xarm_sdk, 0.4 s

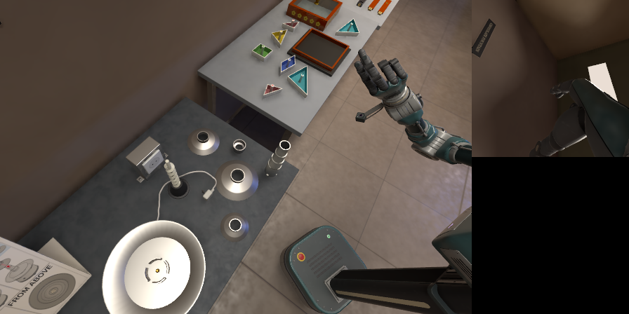R 526 61 565, 83 27 48, -47 80 37, 96, tips 15 -12 123, 23 106 124, 6 106 125, -10 40 66, -21 39 59. Base. Camera 313 576 898, 36 -30 -88, -52 -85 8
arm.set_servo_cartesian([526.4, 60.9, 565.0, 37.3, 52.7, 61.5])
arm.set_gripper_position(850)
arm.move_thumb(15.0, -12.3, 123.0)
arm.move_index(23.2, 105.6, 124.3)
arm.move_middle(5.9, 106.3, 125.3)
arm.move_ring(-10.1, 40.0, 66.2)
arm.move_little(-21.3, 39.3, 59.3)
base.move(0.0, 0.0, 0.0)

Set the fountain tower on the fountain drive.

arm.set_servo_cartesian([592.7, 53.2, 440.4, 108.6, 16.1, 121.7])
arm.move_thumb(14.9, -12.0, 123.1)
arm.move_ring(-10.2, 40.7, 66.6)
arm.move_little(-21.0, 39.4, 59.3)
